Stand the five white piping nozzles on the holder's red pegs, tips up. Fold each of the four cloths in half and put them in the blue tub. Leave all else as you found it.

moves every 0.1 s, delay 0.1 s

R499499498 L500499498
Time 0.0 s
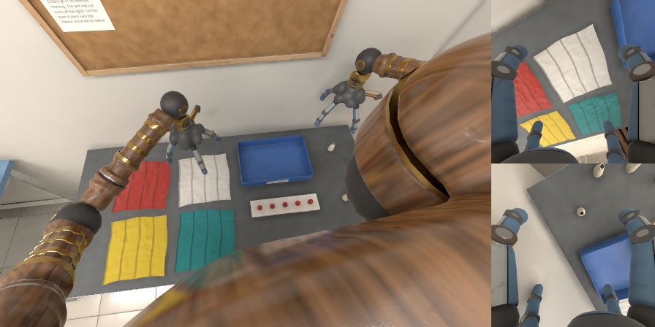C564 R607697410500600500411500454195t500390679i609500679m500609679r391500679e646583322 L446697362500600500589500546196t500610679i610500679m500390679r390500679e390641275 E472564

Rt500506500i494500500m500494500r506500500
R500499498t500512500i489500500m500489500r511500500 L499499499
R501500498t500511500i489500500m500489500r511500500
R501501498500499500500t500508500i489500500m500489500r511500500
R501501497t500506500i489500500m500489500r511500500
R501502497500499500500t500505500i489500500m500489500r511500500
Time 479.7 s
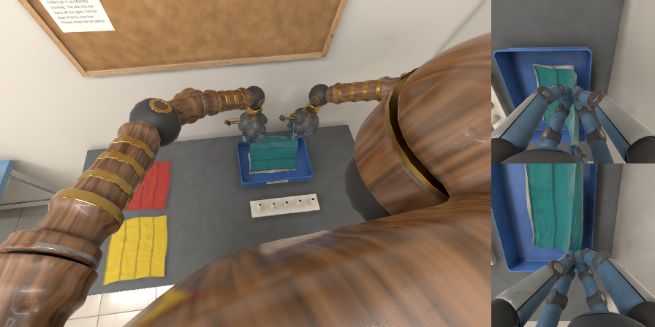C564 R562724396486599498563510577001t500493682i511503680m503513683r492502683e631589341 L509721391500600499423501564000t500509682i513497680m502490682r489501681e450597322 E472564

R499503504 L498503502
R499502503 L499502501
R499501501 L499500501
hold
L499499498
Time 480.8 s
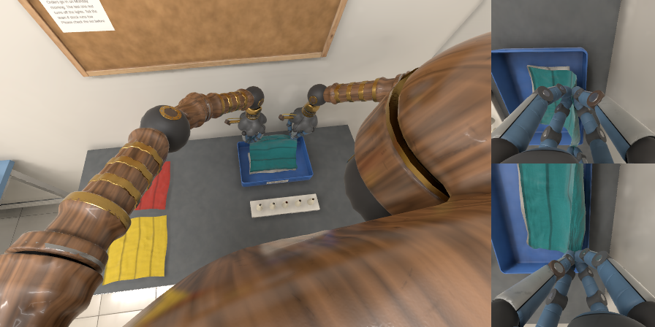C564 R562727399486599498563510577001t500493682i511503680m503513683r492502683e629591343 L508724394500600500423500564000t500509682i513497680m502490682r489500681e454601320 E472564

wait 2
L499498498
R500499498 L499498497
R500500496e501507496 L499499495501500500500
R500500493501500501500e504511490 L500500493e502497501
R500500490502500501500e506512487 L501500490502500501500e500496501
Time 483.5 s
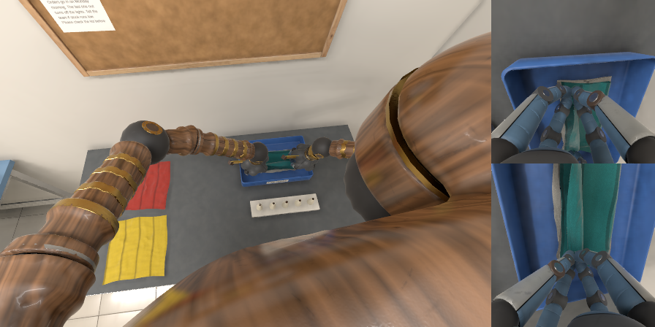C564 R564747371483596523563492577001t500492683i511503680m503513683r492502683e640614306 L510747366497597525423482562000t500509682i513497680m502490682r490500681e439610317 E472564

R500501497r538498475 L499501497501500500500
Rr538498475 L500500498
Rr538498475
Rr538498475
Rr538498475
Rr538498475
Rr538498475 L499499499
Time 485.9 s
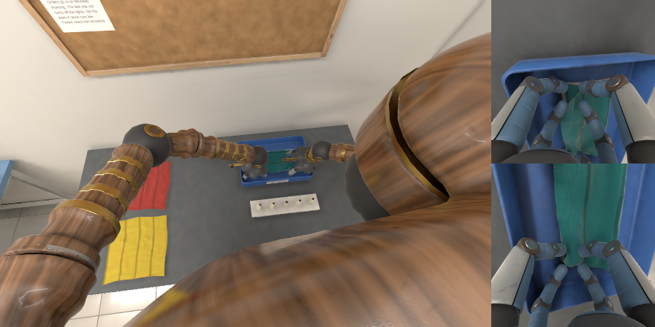C564 R564749370483596524563491577040t500469678i528499678m499528677r470500677e640615304 L510750365497597526423481561040t500530677i528501678m499471677r471500677e440612317 E472564

Ri498500500m501498501 Lt500498501r502500501
hold
hold
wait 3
R500497498 L499497498
R500493497 L500493497
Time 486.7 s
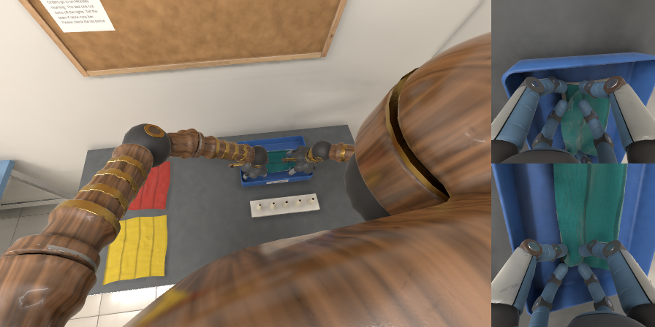C564 R564749370483596524563491577035t500472679i527500678m500527679r473500679e640615304 L510749365497597526423481561036t500528679i527500679m500472679r473500679e440612317 E472564

R500489496 L500489496
R499485495499500499500 L500485495499500500500
R499481494 L500481494
R500477494498499499500 L500477493498500500500e493484507
R501472493496498499500e509473515 L498472491496500500500e490480509
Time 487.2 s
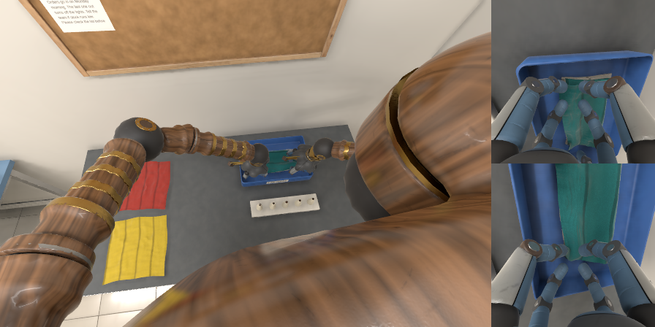C564 R564742368484596523563492577035t500472679i527500678m500527679r473500679e642612303 L510742362497597525423482562036t500528679i527500679m500472679r473500679e436608318 E472564

R501467492495496499500t500497500i504500500m500503500r497500500e509465522 L497466490495500499500t500503500i503500500m500497500r497500500e487478509
R500462491493493498500t500491500i509500500m500509500r491500500e507455531 L496462488493500499500t500508500i509500500m500492500r491500500e484476508
R500460490491490497500t500486500i514500500m500514500r486500500e503448539 L493460487491500499500t500513500i514500500m500486500r486500500e482476507
R499464489492488498500t500483500i517500500m500518500r483500500e499451538 L490464487491500500500t500516500i517500500m500483500r483500500e481479504
R498470489494487498500t500486500i515500500m500515500r485500500 L488470488493500500500t500515500i515500500m500485500r485500500e483482503
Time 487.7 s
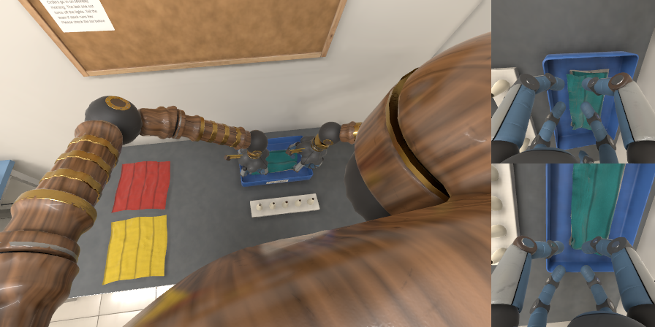C564 R565723363486598510553499585056t500461679i537500678m500537679r463500678e646592314 L508723357499599514423490563055t500538679i537500678m500463679r463500679e427595323 E472564

R497474489495486498500 L486475488494500500500t500509500e484484502
R496476488496485497500 L485477488495500499500
R494479488497485496500 L483478489495500500500
R492481487498485496500 L482480488496500500500
R492483487499484496500 L481483488497500500500
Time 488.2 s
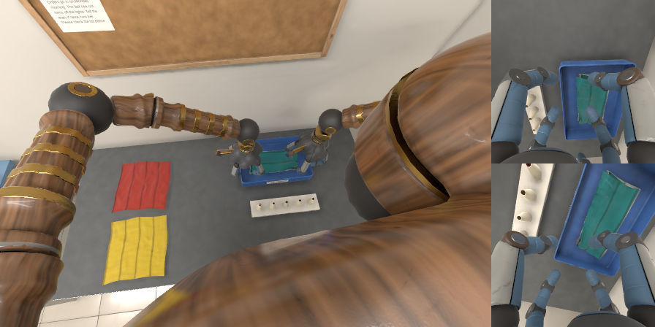C564 R563710357490599500528503596079t500450679i550500678m500549679r451500679e644573328 L500710351499600505423497564079t500549679i549500679m500451679r451500679e416586323 E472564

R491485488500483495500 L480486487497500500500e481489497
R491489489500484495500e490495515 L481489489497500500500e485490498
R491493489500486496500e496508505 L482493490
R492496491501489497500e496508505 L486496491
R494497493502491498500e493502509 L489497493
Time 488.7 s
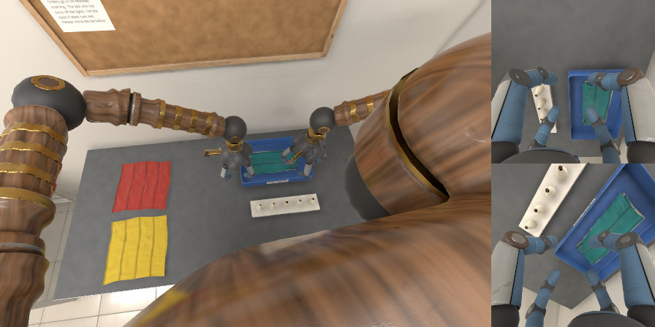C564 R559704351498600498499502600080t500450679i550500678m500549679r450500679e640569335 L491704345500600501423499564079t500549679i549500679m500451679r451500679e405581321 E472564

R495498495501494499500 L492498494
R497499496501496499500 L493499496
R498499497
R499499498500499500500
hold
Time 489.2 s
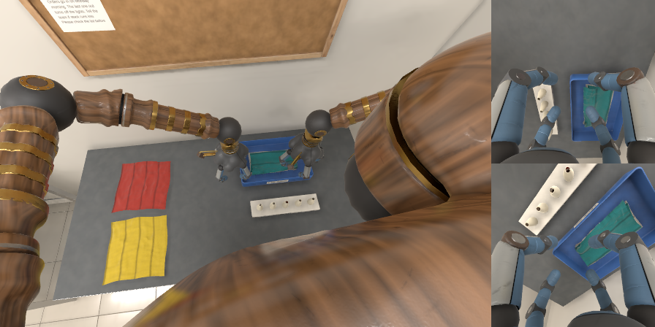C564 R557704350500600500491500600080t500450679i550500678m500549679r450500679e639569338 L487704344500600500423500564079t500549679i549500679m500451679r451500679e401579320 E472564

hold
hold
hold
E505499
E521497
E546494
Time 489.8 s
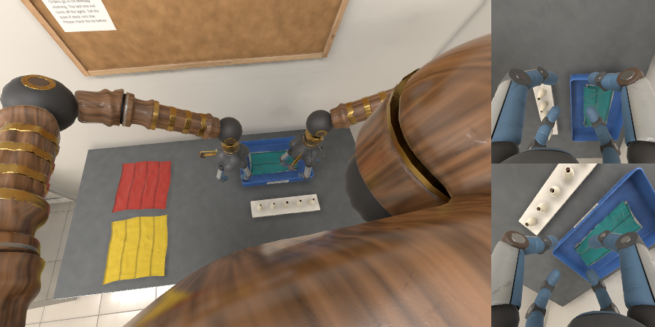C564 R558704350500600500491500600080t500450679i550500678m500549679r450500679e639569337 L489704344500600500424499565079t500549679i549500679m500451679r451500679e402580321 E473564

E574491
E601488
L499499498 E626485
E646482
E660480
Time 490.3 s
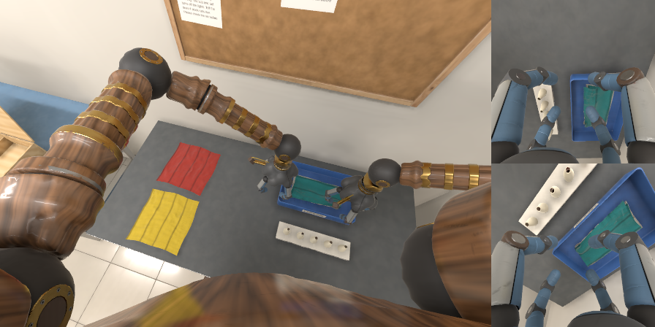C561 R604705309500600500538500592080t500450679i550500678m500549679r450500679e670570260 L540705336500600500462499593079t500549679i549500679m500451679r451500679e453580356 E501561

E668479
E671479
E667479
E656480
E640483
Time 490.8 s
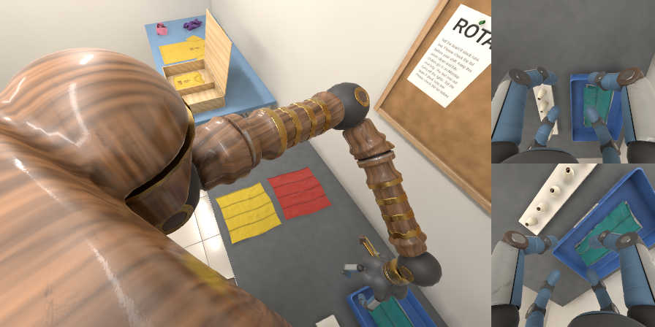C554 R623707197500600500596500527080t500450679i550500678m500549679r450500679e626572115 L604707264500600500549499587079t500549679i549500679m500451679r451500679e566582345 E552554

E618485
E592489
E563492
hold
hold
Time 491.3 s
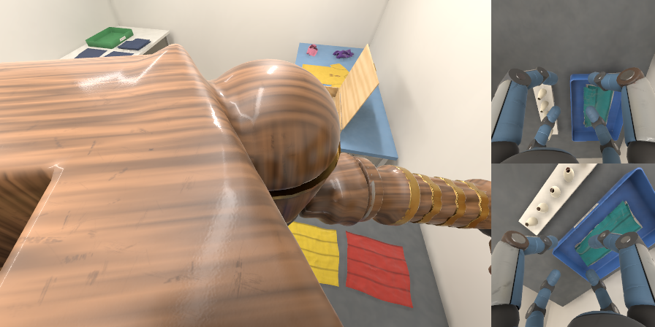C550 R586708136500600500596500472080t500450679i550500678m500549679r450500679e545573065 L606708204500600500588499548079t500549679i549500679m500451679r451500679e616584292 E584550

hold
hold
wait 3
E496500
E480501
E453501
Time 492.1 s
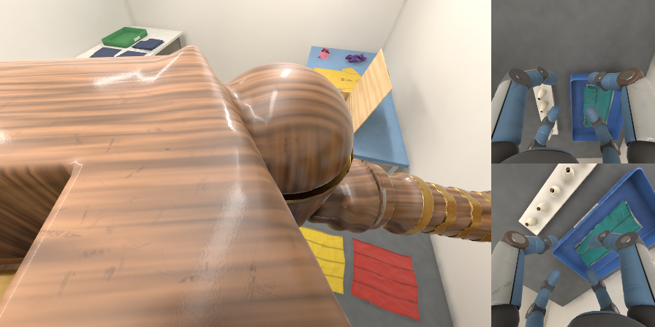C550 R584708135500600500595500470080t500450679i550500678m500549679r450500679e541573064 L605708201500600500589499546079t500549679i549500679m500451679r451500679e617584290 E585550

E422502
E392502
E368503
E350504
E342504
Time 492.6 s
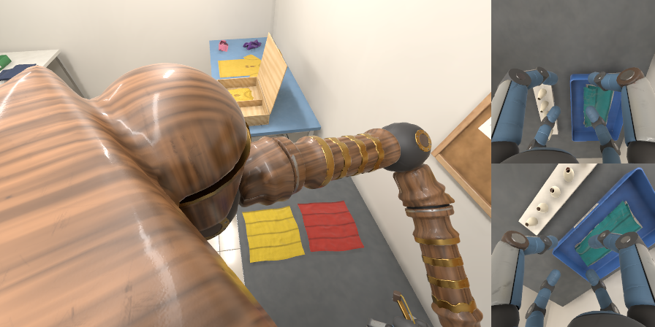C551 R620708187500600500598500520080t500450679i550500678m500549679r450500679e617573105 L606708256500600500556499583079t500549679i549500679m500451679r451500679e574583339 E557551

E342504
E352503
E371503
E397502
E429502
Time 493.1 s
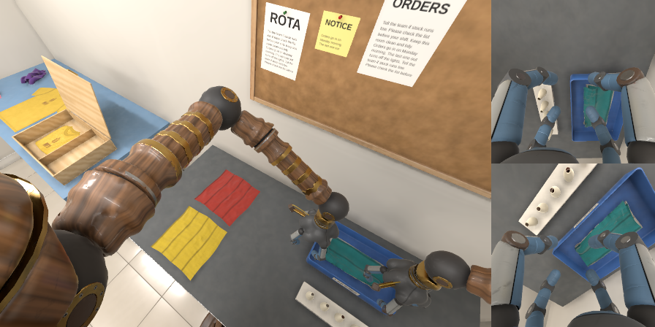C552 R616707287500600500554500584080t500450679i550500678m500549679r450500679e672573227 L557707325500600501479499598079t500549679i549500679m500451679r451500679e475583360 E511552

hold
hold
hold
hold
hold
hold
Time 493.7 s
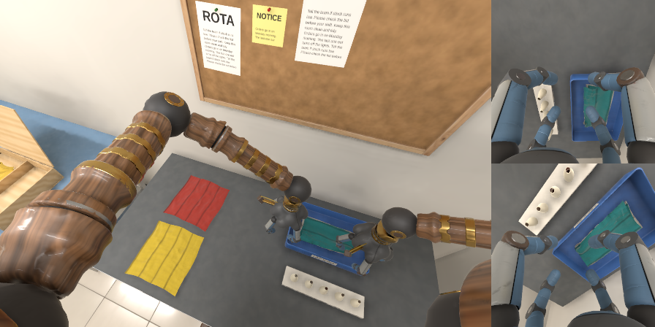C552 R604707307500600500537500593080t500450679i550500678m500549679r450500679e670573259 L539707334500600501461499592079t500549679i549500679m500451679r451500679e452583353 E500552

hold
B498501498
B491503487
B480507471
L499498495500500500500 B470511455
B461515443
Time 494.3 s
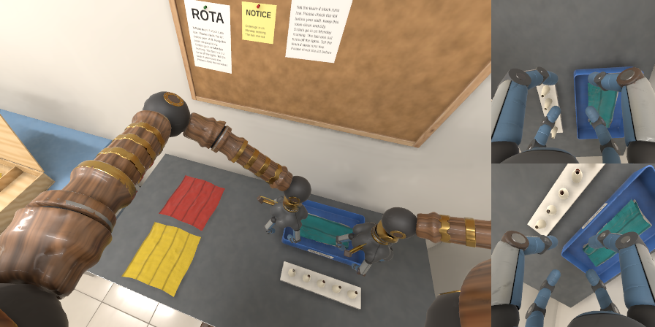C553 R604708305500600499537501593080t500450679i550500678m500550679r450500679e670572260 L539708332500600500461500592079t500549679i549500679m500451679r451500679e450583350 E500552

B455517435
B453518433
B456518435
B461516441
B469513452
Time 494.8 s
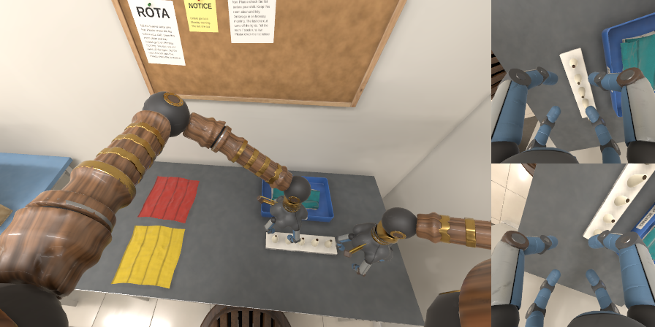C552 R603707308500600500537500593080t500450679i550500678m500550679r450500679e669573267 L538707334500600500461499592079t500549679i549500679m500451679r451500679e448583356 E500552

B478509466
B489504483
B496502495
B496506500
B491512500
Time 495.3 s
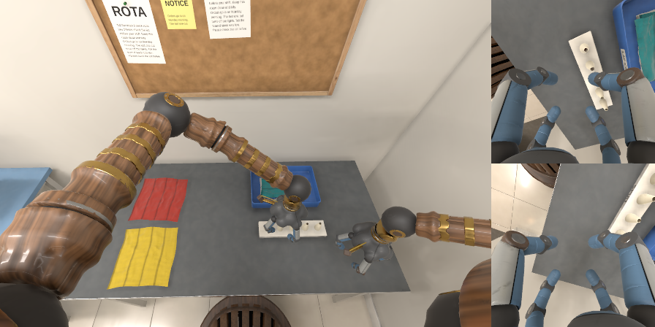C552 R604708308500600500537500593080t500450679i550500678m500550679r450500679e670573260 L539708335500600500461500592079t500549679i549500679m500451679r451500679e452583354 E500552

B486519501
B481525501
B477530500
B473535500
B470540501
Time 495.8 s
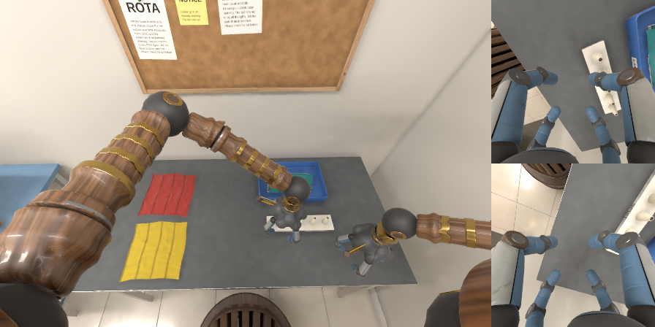C552 R603707307500600500537500593080t500450679i550500678m500550679r450500679e672573260 L538707333500600500461500592079t500549679i549500679m500451679r451500679e452583354 E500552

B467543501
B465546500
B462550500
B460553500
B458555501
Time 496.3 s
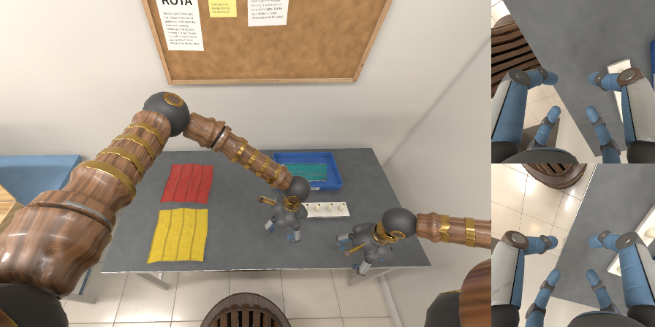C552 R603707307500600500537500593080t500450679i550500678m500550679r450500679e672573260 L538708333500600500461500592079t500549679i549500679m500451679r451500679e453583354 E500552

B457557501
B457557501
B457557500
B457556500
B458555500
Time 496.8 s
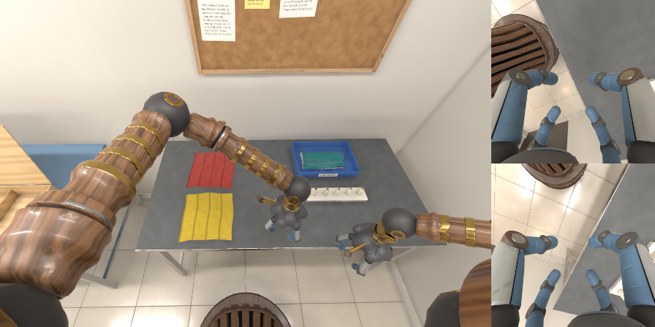C552 R604707307500600500537500593080t500450679i550500678m500550679r450500679e674573261 L539707334500600500461500592079t500549679i549500679m500451679r451500679e455583355 E500552

B460553501
B462551501
B464548500
B466544500
B469540500
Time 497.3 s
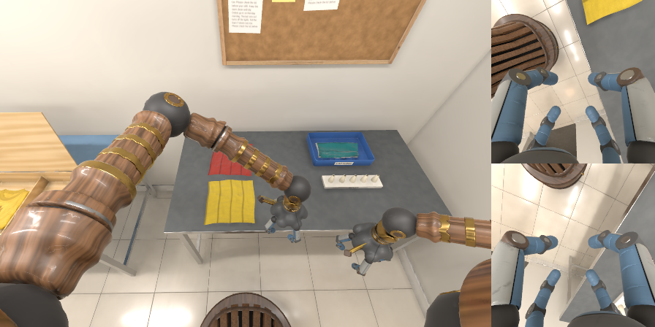C552 R604707308500600500537500593080t500450679i550500678m500550679r450500679e673573261 L539707334500600500461500592079t500549679i549500679m500451679r451500679e455583355 E500552

B473536500
B477531500
B481525501
B485519501
B490514500
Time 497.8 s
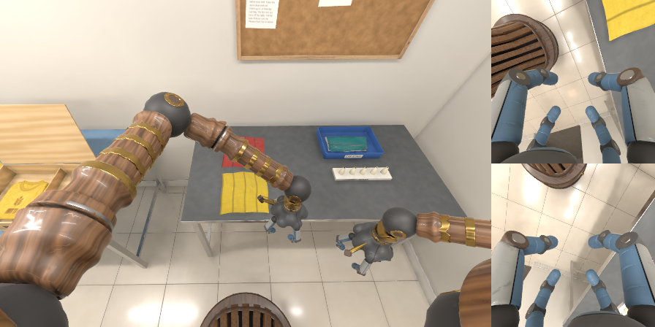C552 R605707308500600500537500593080t500450679i550500678m500550679r450500679e672573260 L540707334500600500461500592079t500549679i549500679m500451679r451500679e454583354 E500552

B494508500
hold
hold
hold
hold
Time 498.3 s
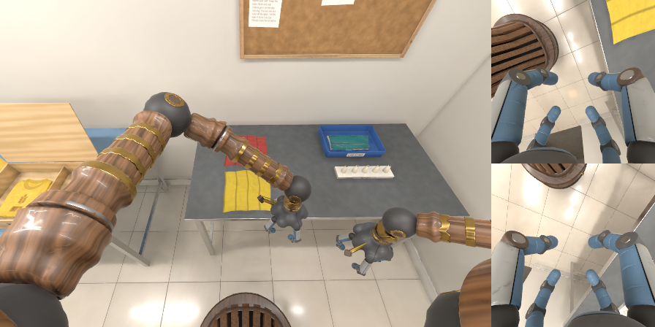C552 R604708308500600500537500593080t500450679i550500678m500550679r450500679e670573259 L539708334500600500461500592079t500549679i549500679m500451679r451500679e452583353 E500552

hold
R496498499500499500500t500501500m500499500r501500500 L496498499t500498500i499500500m500501500r501500500
R496498501500498500500t500507500i494500500m500493500r507500500 L496498500500499500500t500495500i493500500m500505500r505500500
R496498504500496500500t500504500i497500500m500497500r503500500e499502505 L495499502500498500500t500495500i490500500
R495498507500495500500t500505499i492500498m500492498r508500498e498508504 L493499504500498500500t500495500i496500500m500505500r505500500
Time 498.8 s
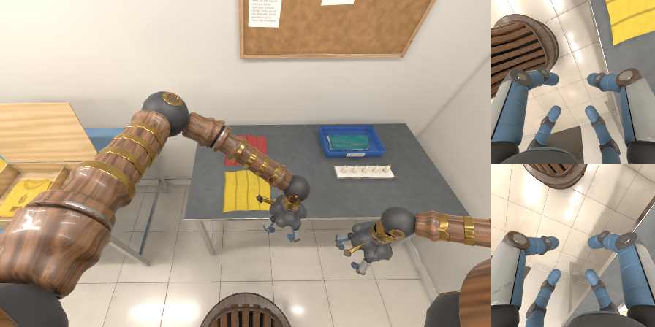C552 R603707308500600500535500594073t500454679i547500678m500546679r454500679e670573260 L538707334500600500460500592074t500546679i546500679m500453679r453500679e451583353 E500552

R492498509500493500500t500501500i499500500m500498500r501500500e498511504 L491498506500497500500t500495500i496500500m500505500r505500500
R490497510500491500500t500504501i497500501m500496501r503500501e497507511 L489497507500497500500t500496500m500505500r505500500
R488497511501490500500r502500501e496500520 L487496508500496500500t500497499i495500499m500504499r504500499
R486496514501489500500t500504500i497500500m500497500r504500500e495497526 L485496508500496500500t500491496i486500495m500513495r513500495
R485495516500487499500t500505498i494500498m500493498r506500498 L483496510500495500500t500498499i498500499m500503499r503500499
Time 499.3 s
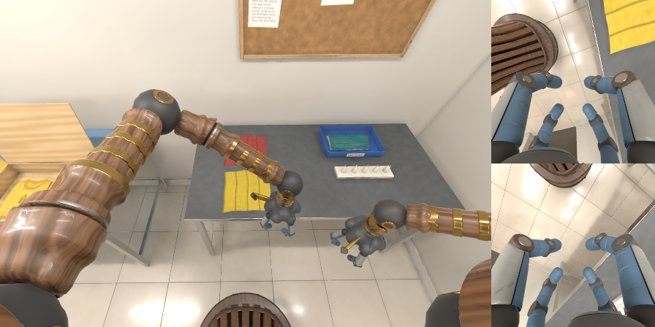C552 R598706314499600500520500598063t500459679i543500679m500541679r458500679e669575265 L533706338500600500455500589060t500540678i539500678m500460678r460500678e446582354 E500552

R484495517500485499500t500512495i484500494m500483493r516500494 L482496512500494500500t500495499i494500498m500508498r508500498
R482496519500484500500t500499500i499500500m500501500r500500501 L481496513500494500500t500504502i507500503m500494503r494500503
R482495520500483500500t500496502i503500502m500505502r496500502 L480495513501494500500t500504502
R482495521500482500500 L480495514501494500500e482495500
R481495520500482500500 L480495513500494500500e483494500
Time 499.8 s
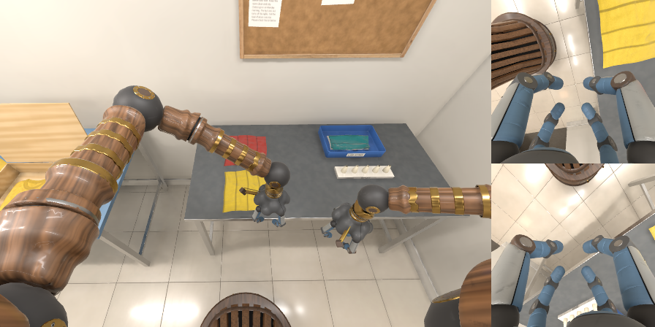C552 R590704324500600500490500600057t500461678i538500678m500538678r462500678e664573282 L523704345500600500445500584058t500539678i538500678m500462678r462500678e435580354 E500552

R481495520501483500500 L481495513500495500500e485493500
R481495520501483500500 L482496513500495500500
R481495520500483500500e482491533 L482495513500495500500
R481495520500483500500e481488533 L482495513500495500500
R482495520500482500500 L483496513500496500500
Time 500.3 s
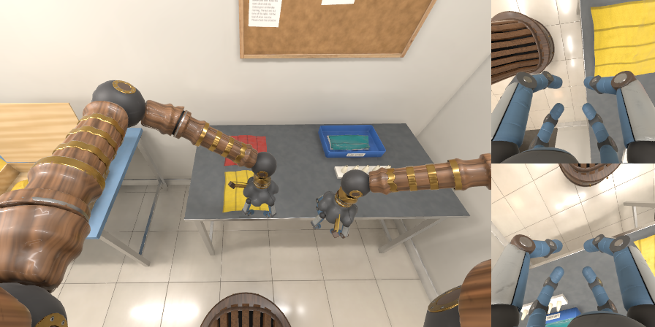C552 R580702336500600500458500591059t500460679i539500678m500539679r461500679e656568300 L514702353500600500437500578060t500540679i539500679m500460679r460500679e426576353 E500552

R481496519500482500500 L483497513500496500500
R481496519500483500500 L484496513500496500500
R482496519500483500500 L484495514500496500500
R482496519501483500500 L485496513
R481496519501483500500 L485497513501498500500
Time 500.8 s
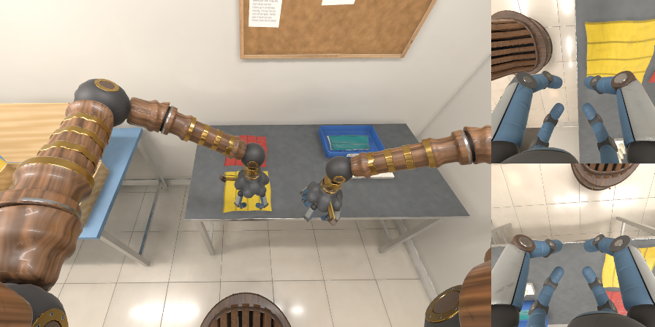C552 R571700347500600500431500572059t500460679i539500678m500539679r461500679e646564314 L505700361500600500432500573060t500540679i539500679m500460679r460500679e418574352 E500552

R480496519500482500500e484501518 L486496513501498500500
R481496519500482500500e488510512 L486496514500498500500e493495499
R481496518500483500500 L487497514
R482497519500483500500 L488497513
R481497519501483500500 L488497513
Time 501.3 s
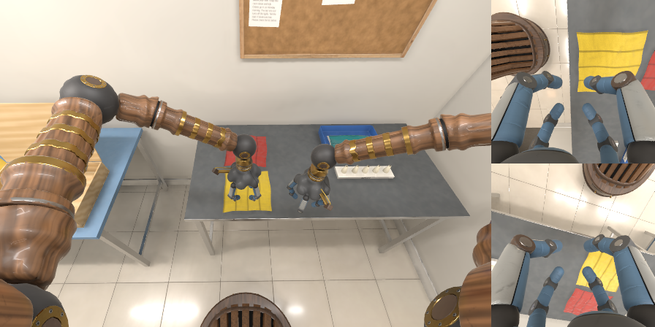C552 R561698358500600500411500545059t500460679i539500678m500539679r461500679e638565323 L499699369500600500430500571060t500540679i539500679m500460679r460500679e413572351 E500552

R480496518501483500500 L487497513
R481496518500483500500 L487497513
R481497518500483500500 L488497513
R481497518501483500500e479498516 L489497512
R481497518501482500500 L489497512e497499499
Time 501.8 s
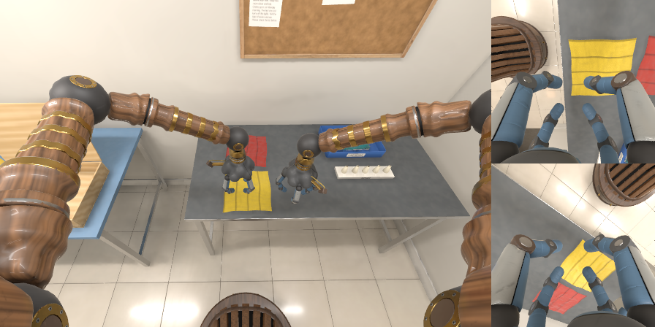C552 R551697369500600500401500514059t500460679i539500678m500539679r461500679e628564331 L493697377500600500430500571060t500540679i539500679m500460679r460500679e409571350 E500552

R482496518500482500500 L489496513e497499499
R481497517500483500500 L490496513e497500499
R481498517500483500500 L490498512e497502499
R481497517501483500500 L490497512e497501499
R482497517501483500500 L491497512e498502499
